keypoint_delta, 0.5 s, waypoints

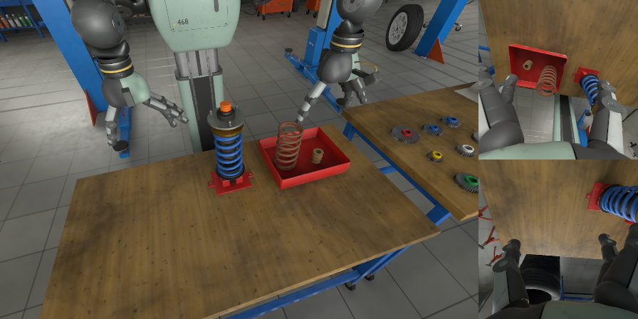R -244 335 432, 0 100 0, 89 0 46, 126, tips 0 -74 145, 23 103 129, 0 74 147, -23 102 129. L 213 315 481, 0 100 0, -90 0 -43, 126, tips 0 76 145, 23 -102 129, 0 -74 146, -23 -100 131. Base. Camera 686, -1 72 70, 100 2 0

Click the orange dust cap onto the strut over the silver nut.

R437525460499500500499502500t500499500i500501500m500500500r500500500 L499500499500500501500500501t500499500i500500500m500500500r500497498 B500500500
